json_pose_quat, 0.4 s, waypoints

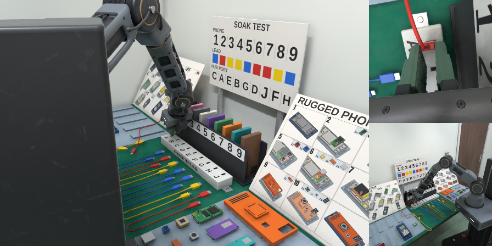R 500 -336 867, 51 3 -86, 26 -96 12, 15. Base. Camera -443 -107 1307, 88 -25 -39, -28 -96 0
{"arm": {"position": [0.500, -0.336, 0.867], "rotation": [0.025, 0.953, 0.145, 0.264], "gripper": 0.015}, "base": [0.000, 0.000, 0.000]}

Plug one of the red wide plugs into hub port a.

{"arm": {"position": [0.502, -0.335, 0.858], "rotation": [0.026, 0.953, 0.145, 0.265], "gripper": 0.000}}
